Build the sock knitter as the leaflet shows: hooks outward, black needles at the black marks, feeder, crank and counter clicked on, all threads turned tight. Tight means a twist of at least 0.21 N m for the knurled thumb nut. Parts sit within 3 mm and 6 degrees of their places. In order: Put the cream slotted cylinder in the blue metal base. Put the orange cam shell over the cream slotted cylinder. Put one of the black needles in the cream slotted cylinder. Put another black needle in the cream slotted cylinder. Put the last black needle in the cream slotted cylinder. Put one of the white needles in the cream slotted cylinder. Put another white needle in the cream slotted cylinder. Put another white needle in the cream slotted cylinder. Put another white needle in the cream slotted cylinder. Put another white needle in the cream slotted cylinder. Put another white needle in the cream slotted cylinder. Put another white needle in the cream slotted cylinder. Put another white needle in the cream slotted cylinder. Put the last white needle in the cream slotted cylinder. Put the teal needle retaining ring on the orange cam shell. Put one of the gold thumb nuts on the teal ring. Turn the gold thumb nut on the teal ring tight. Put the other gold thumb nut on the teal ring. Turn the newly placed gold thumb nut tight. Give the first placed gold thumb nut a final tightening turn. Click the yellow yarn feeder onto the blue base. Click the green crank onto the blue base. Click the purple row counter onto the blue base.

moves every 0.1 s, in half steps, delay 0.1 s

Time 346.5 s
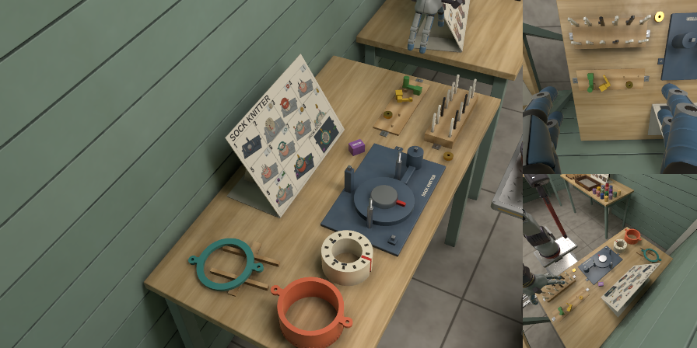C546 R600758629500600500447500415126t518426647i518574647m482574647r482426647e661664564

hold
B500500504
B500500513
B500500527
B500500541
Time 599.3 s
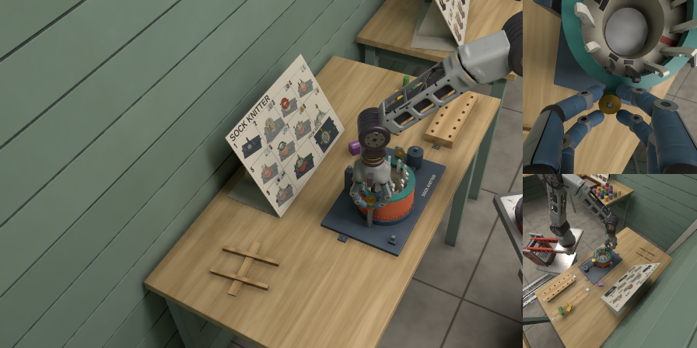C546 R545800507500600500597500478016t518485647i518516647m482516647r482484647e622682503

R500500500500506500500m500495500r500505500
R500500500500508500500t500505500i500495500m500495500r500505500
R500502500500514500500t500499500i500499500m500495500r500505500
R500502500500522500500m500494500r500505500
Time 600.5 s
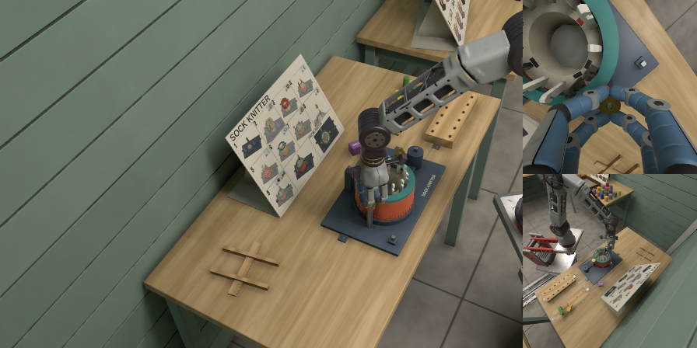C546 R545800507500600500517500401000t519493646i518507645m482506645r482494645e622682503

R500498500500618500500m500487494
R500498500500620500500i500488495
R502498499500620500500
R502498499500618500500
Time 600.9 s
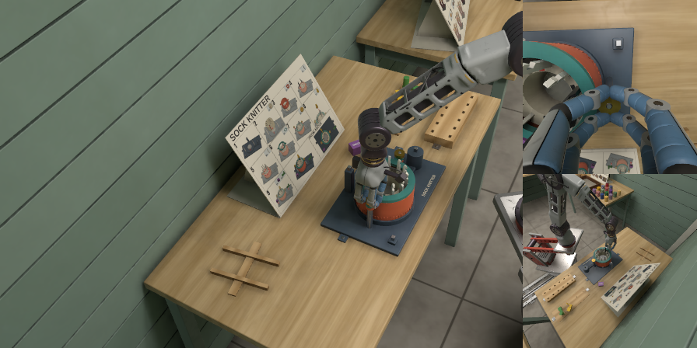C546 R545800507499600500438500421000t519494645i518506645m482506646r482494645e622682503

R502498499499618498500
R502498499499618498500
R502498499500618500500
R502498499500618500500
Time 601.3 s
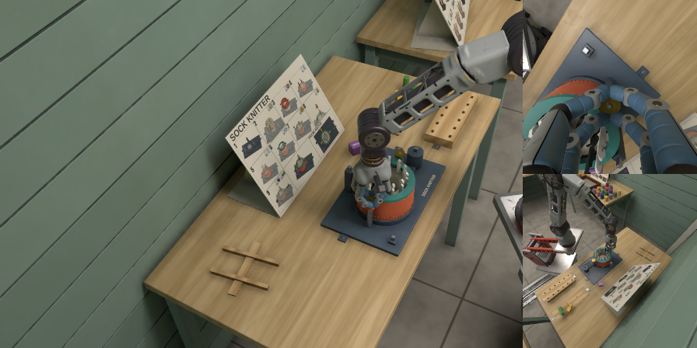C546 R545800507500600500400500492000t519494645i518506645m482505645r482495645e622682503

R500498497500620500500
R500498497500620500500
R500498497500618500500
R500498497500618500500
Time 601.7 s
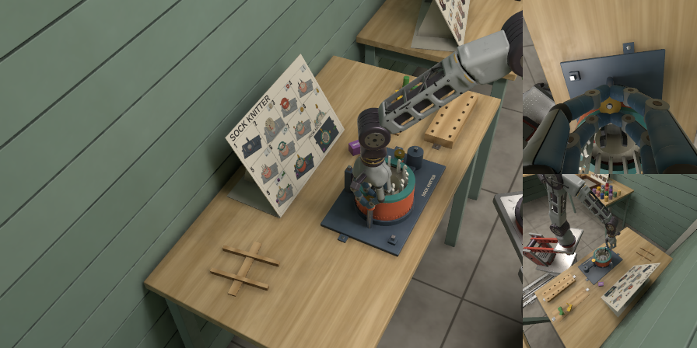C546 R545800507500600500427500568000t520495645i518506645m482505645r482495645e622682503

R500498497500618500500
R499498498500618500500
R499498498500618500500
R499498498500620500500
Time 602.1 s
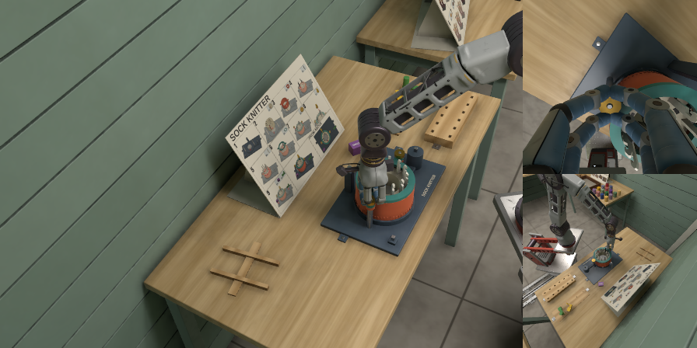C546 R545800507500600500501500600000t520495645i518506645m482505645r482496645e622682503

R499498498500620500500
R499498498500618500500
R499498498500618500500
R499498498500618500500
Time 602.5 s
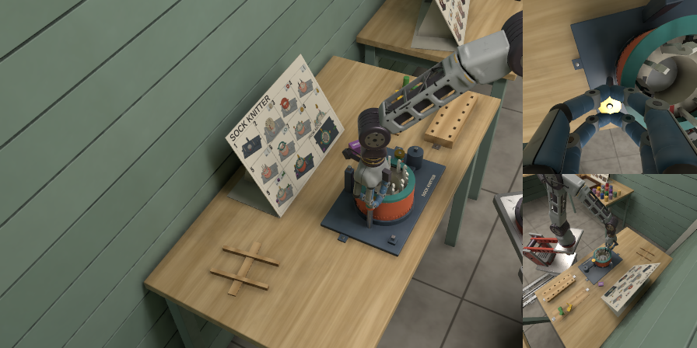C546 R545800507500600499581500559000t520495645i518506645m482505645r482496645e622682503

R499498498500594500500
R499498498500550500500
hold
hold
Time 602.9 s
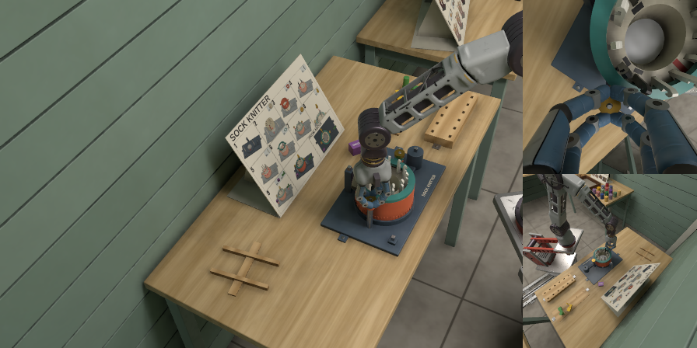C546 R545800507500600499599500510000t520495645i518506645m482505645r482496645e622682503

hold
R499498498500498500500t499506497i500490495m500490495r500509495
R499498498500494500500t499499499i500497498m500498498r500501498
R499494498500486500500t499492501i500506500m500508501r500492501
R500488500500472500500t499490502i500509501m500511502r500489502
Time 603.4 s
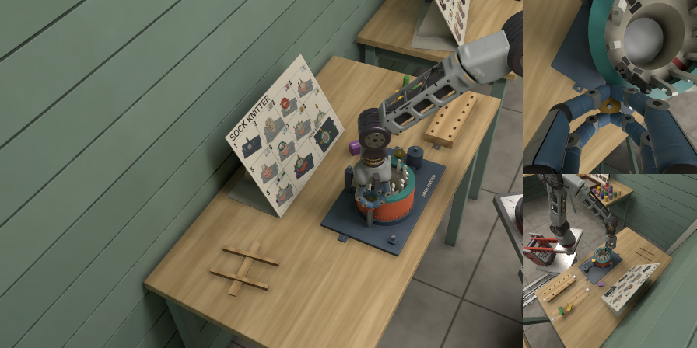C546 R545800507500600500599500511000t520494645i518507646m482505645r482495645e622682503

R500482500500438500500t499490502i500509501m500512502r500489502
R500484500500402500500t499493501i500507501m500509501
R499492498500382500500t500498500i500503500m500503500r500498500
R500498500500380500500t500501500i500500501
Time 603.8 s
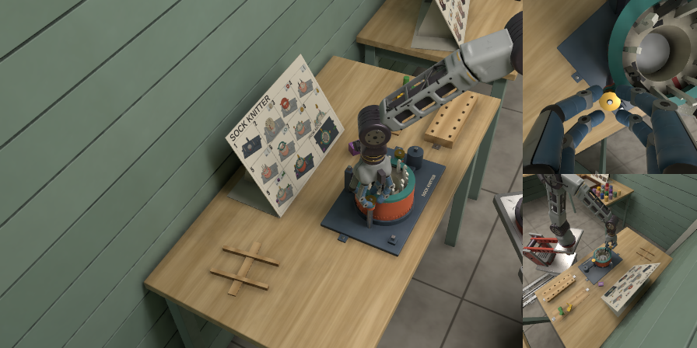C546 R545797507500600500587500549017t518483647i518516647m482516647r482484647e623682502

R500500500499380498500i500499500m500498500
R501500502499378498500
R500502500498378501500
R500500500498378501500
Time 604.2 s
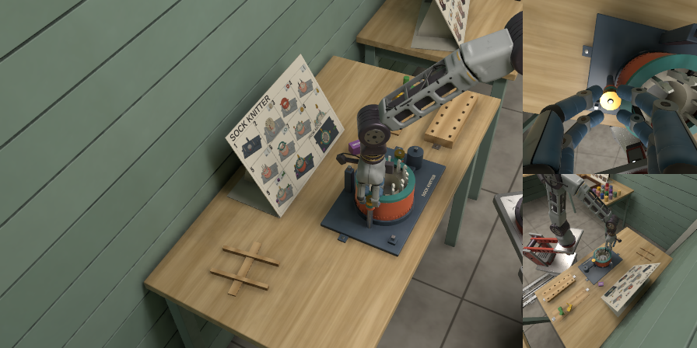C546 R545797507501600500521500598016t518484647i518516647m482516647r482484647e623682502

R500500500500380500500
R500500500500380500500
R500500500500378500500
R500500500500378500500
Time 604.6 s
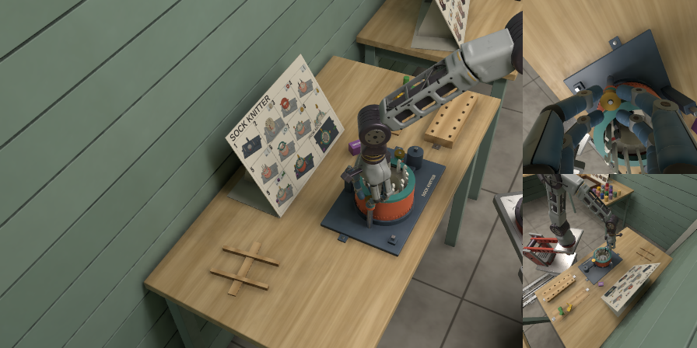C546 R545797507500600500441500581016t518484647i518516647m482515647r482484646e623682502

R500500500500378500500
R500500500500380500500
R500500500500380500500
R500500500499378498500
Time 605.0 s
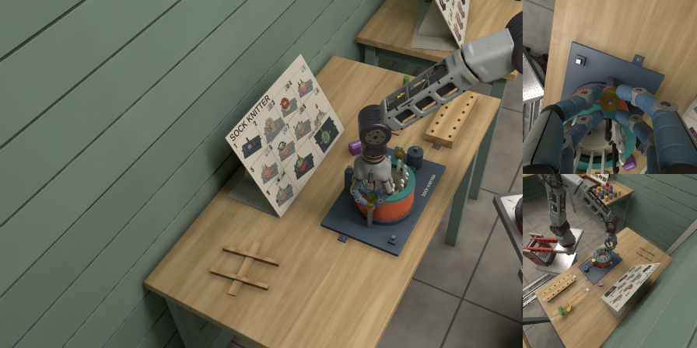C546 R545797507500600500400500508016t518484647i518516647m482515647r482484646e623681502

R500500500499378498500
R500500500500378500500
R500500500498380501500
R500500500500380500500
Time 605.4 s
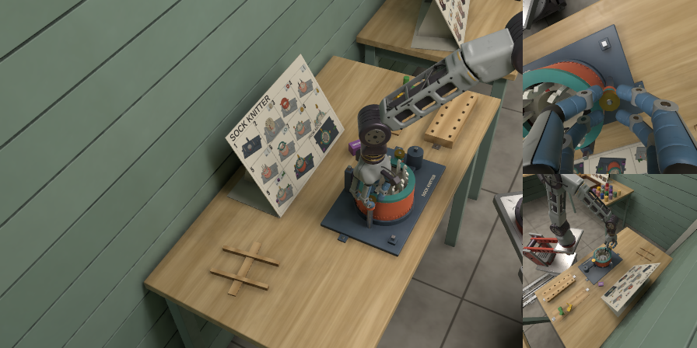C546 R545797507500600500436500423016t518484647i518516647m482515647r482484646e624681502

R500500500500378500500
R500500500500378500500
R500506500500378500500
R500510500500380500500
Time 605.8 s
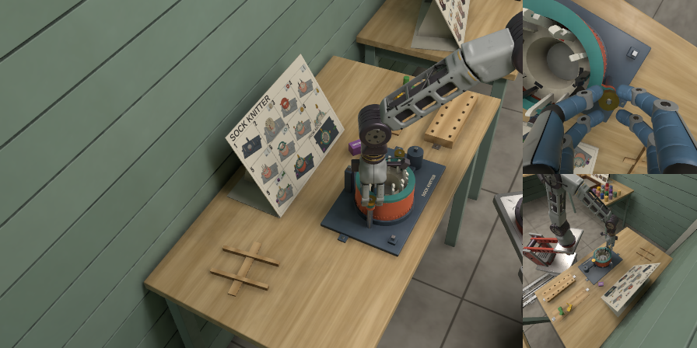C546 R545797507500600500505500400016t518484647i518516647m482515647r482484646e624681502

R500514500500378500500
R500512500500386500500
R500508500500426500500
R500502500500470500500
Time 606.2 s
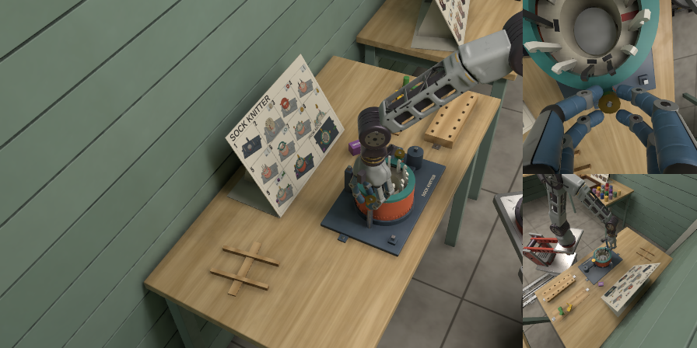C546 R545800507500600500577500436016t518484647i518516647m482515647r482484646e622682503

hold
hold
R500500500500502500500t500502500i500498500m500498500r500501500
R500500500500504500500t500505500i500495500m500495500r500505500
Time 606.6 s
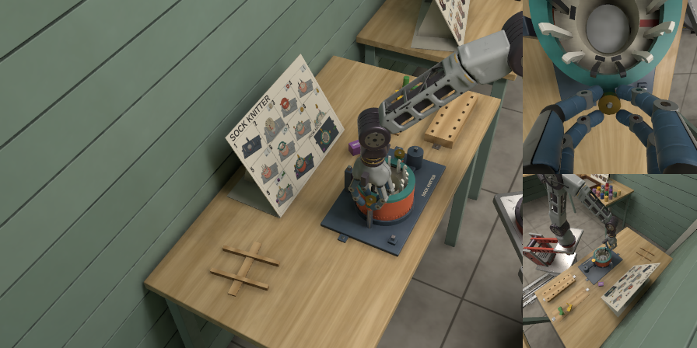C546 R545800507500600500585500447016t518484647i518516647m482515647r482484646e622682503

R500500500500508500500t500505500i500495500m500495500
R500500500500510500500t500503500i500495500m500495500r500505500
R500500500500518500500t500499500i500495500m500495500r500505500
R500500500500530500500i500494500m500495500r500505500
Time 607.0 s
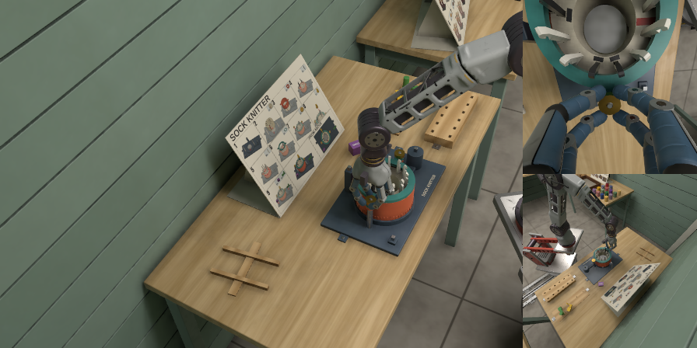C546 R545800507500600500582500442008t519488647i518511647m482511647r482489647e622682503

R500500500500558500500i500494500m500494500r500505500
R500500500500586500500r500506500
R500500500500602500500t500506498i500494497m500493497r500506497
R500502500500606500500t500511496i500488493m500487493r500512494
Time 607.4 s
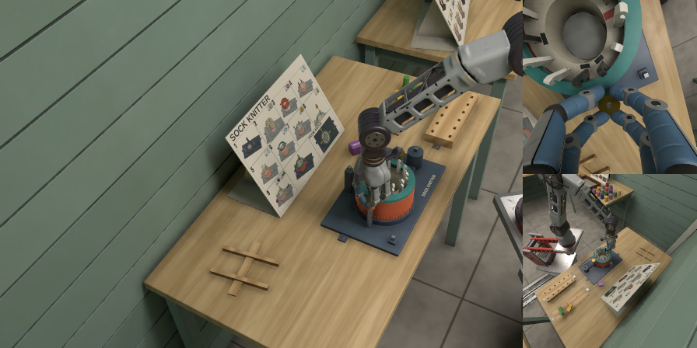C546 R545800507500600500539500408004t519487647i518507648m482507648r482492648e622682503

R500502500500606500500t500513495i500484491m500483491r500516491
R500500500500606500500t500509496
R500500500500606500500i500486493r500514493
R500498500500606500500
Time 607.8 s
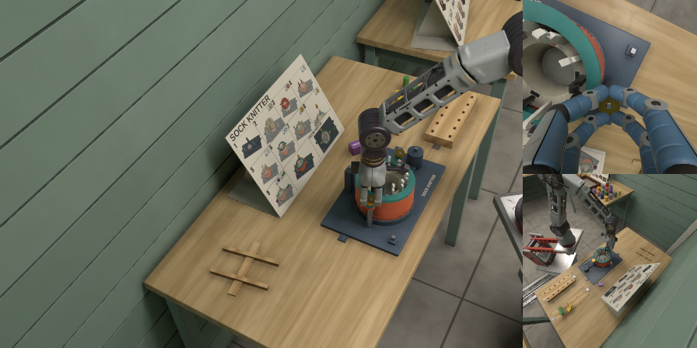C546 R545800507499600500476499403000t519492645i518505646m482506647r482493646e622682503

R501498502500606500500
R501500502500606500500r500514493
R500500500500606500500
R502498499499604498500
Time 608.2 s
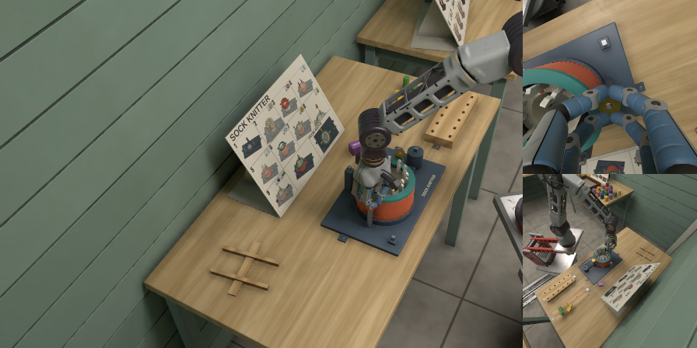C546 R545800507499600500417499445000t519492645i518505646m482506647r482493646e622682503

R502498499499604498500
R502498499500604500500
R502498499502592499500
R502498499500578500500
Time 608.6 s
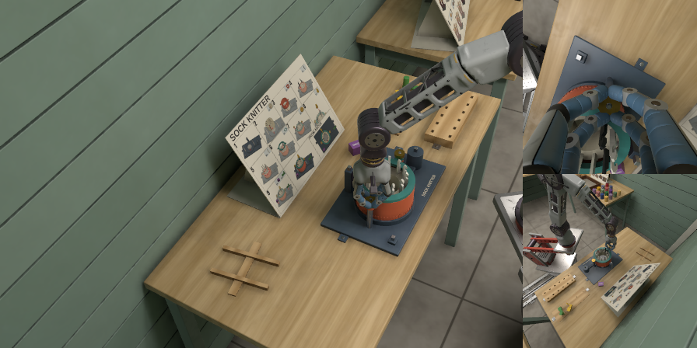C546 R545800507500600500401500514000t519492645i518505646m482506647r482493646e622682503

R502500499500570500500
R502498499500570500500
R502498499500568500500
R502498499500568500500
